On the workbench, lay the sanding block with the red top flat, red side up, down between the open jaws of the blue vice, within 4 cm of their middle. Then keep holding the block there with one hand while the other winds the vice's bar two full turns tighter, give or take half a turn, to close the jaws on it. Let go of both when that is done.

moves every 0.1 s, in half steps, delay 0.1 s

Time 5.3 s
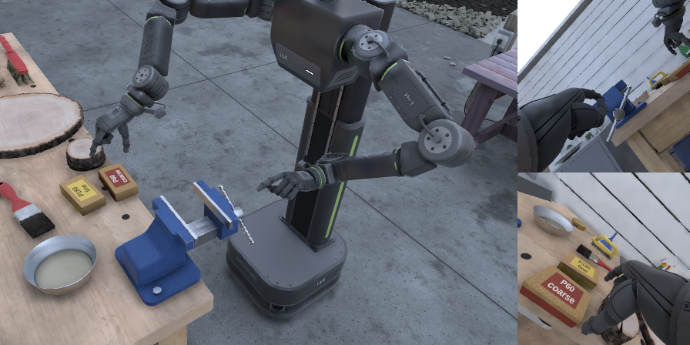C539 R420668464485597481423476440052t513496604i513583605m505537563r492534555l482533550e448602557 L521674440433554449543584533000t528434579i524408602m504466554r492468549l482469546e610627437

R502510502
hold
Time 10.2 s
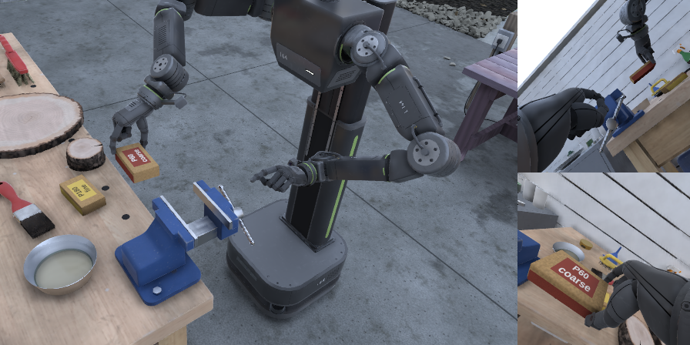C539 R440649446492595470421476443039t513504605i514573605m505538553r492535547l482535543e455594545 L518673444432550447540586531000t528434579i524408602m504466554r492468549l482469546e611631439

R595472424
R595482424e561524426
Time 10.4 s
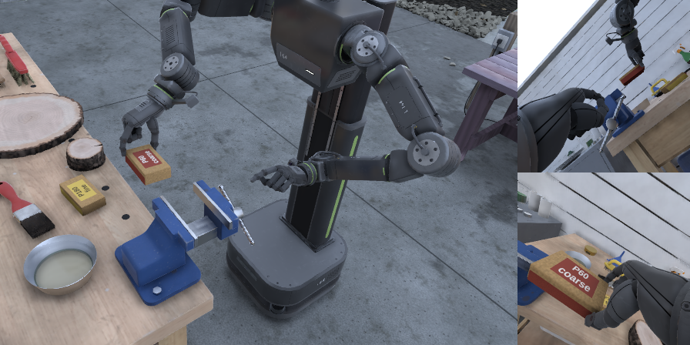C539 R448646439495594467420476444039t513504605i514573605m505538553r492535547l482535543e460594539 L518673444432550447540586531000t528434579i524408602m504466554r492468549l482469546e611631439

R591492427e560546434
R584500435498498500500e560556436
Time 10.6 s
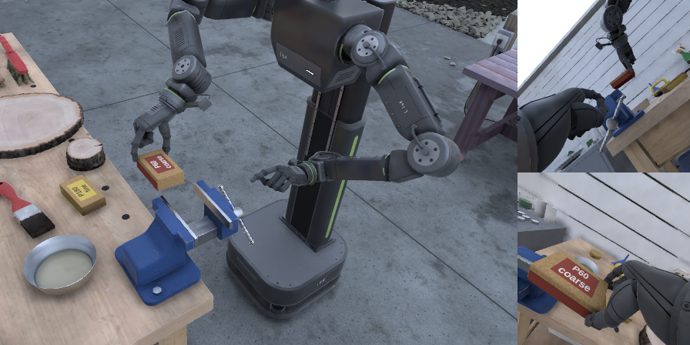C539 R457645432496594467420477444039t513504605i514573605m505538553r492535547l482535543e465597533 L518673444432550447540586531000t528434579i524408602m504466554r492468549l482469546e611631439

R565502452e549552453 L500498504
R546504467498500500500e540542464
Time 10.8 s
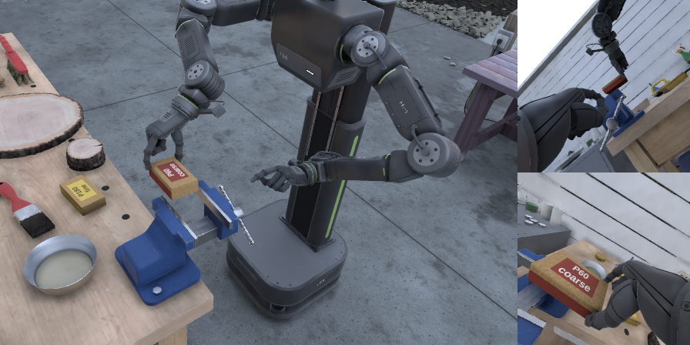C539 R464645427496594467421477444039t513504605i514573605m505538553r492535547l482535543e470601528 L518673444432550447540586531000t528434579i524408602m504466554r492468549l482469546e611631439

R525502484e525526480
Re517512489
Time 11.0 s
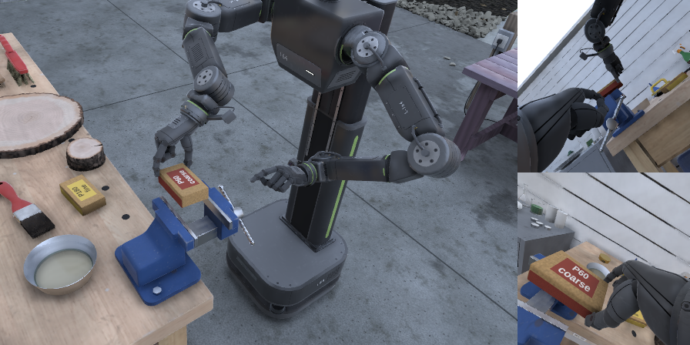C539 R468645424496594467421477444039t513504605i514573605m505538553r492535547l482535543e473604526 L518673444432550447540586531000t528434579i524408602m504466554r492468549l482469546e610631439

hold
hold
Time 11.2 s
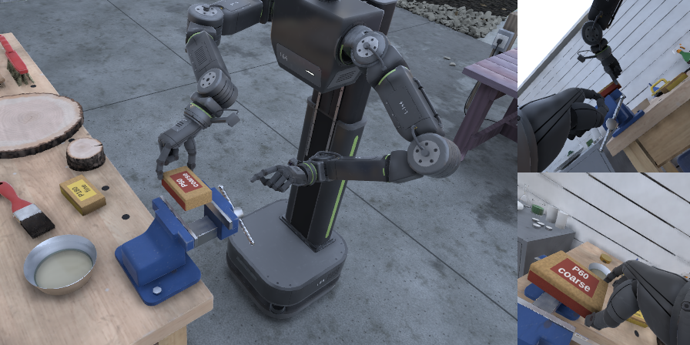C539 R468645423496594467420477444039t513504605i514573605m505538553r492535547l482535543e473604526 L518673444432550447540586531000t528434579i524408602m504466554r492468549l482469546e610631439

hold
R500512502500496496500 L488498493
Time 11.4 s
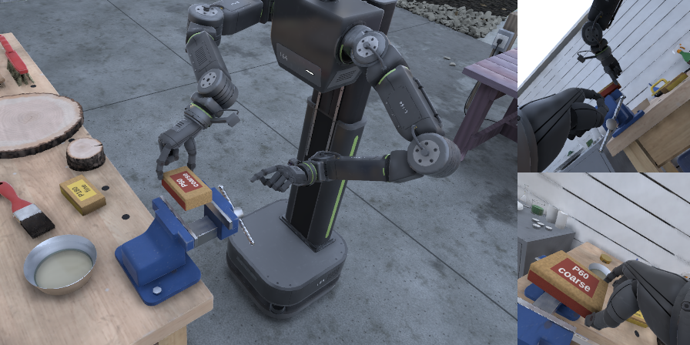C539 R468645423496594466420476444039t513504605i514573605m505538553r492535547l482535543e473604526 L518673444431550447540586531000t528434579i524408602m504466554r492468549l482469546e610631439

R498528502502492494500 L475498482e496508502
R498542502506494496500 L456498465e492518505
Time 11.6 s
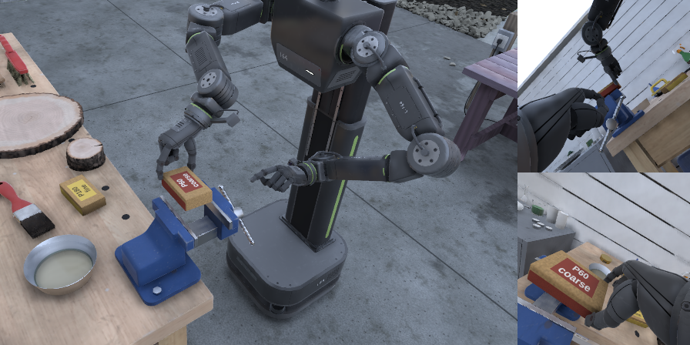C539 R468646423497594466421477443039t513504605i514573605m505538553r492535547l482535543e473605526 L517673443431550447540586531000t528434579i524408602m504466554r492468549l482469546e610631439

R498546502510496501500 L447500457e490524507
R502544500514498507500 L445500455e484524505
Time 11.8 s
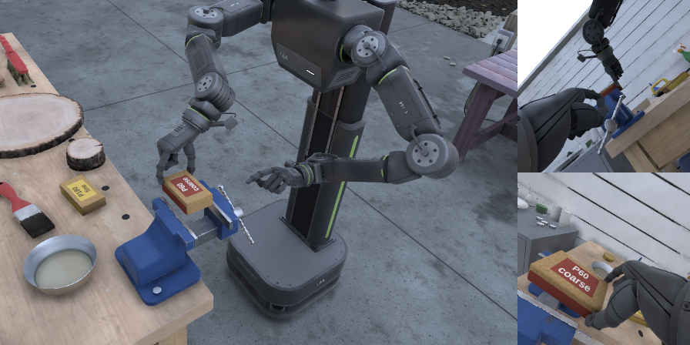C539 R468650423499595468422479441039t513504605i514573605m505538553r492535547l482535543e474607526 L513673440432550447540586531000t528434579i524408602m504466554r492468549l482469546e609633439

R502540498515500511500e538528476 L448498461e480520503
R500530496513500511500e540528476 L458498469
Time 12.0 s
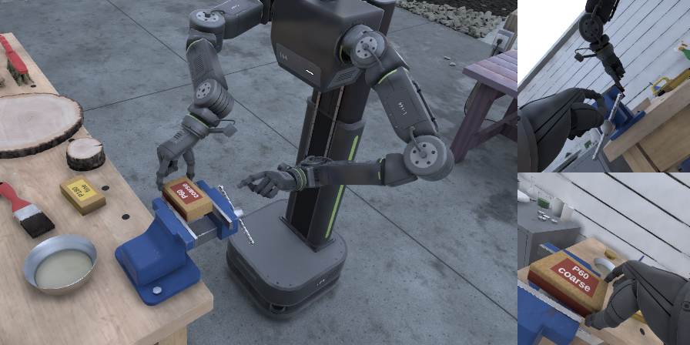C539 R468655423497596472422480440039t513504605i514573605m505538553r492535547l482535543e477609524 L509674435432550447540586531000t528434579i524408602m504466554r492468549l482469546e608635440

R498520494e535526480 L467496478
L481498487
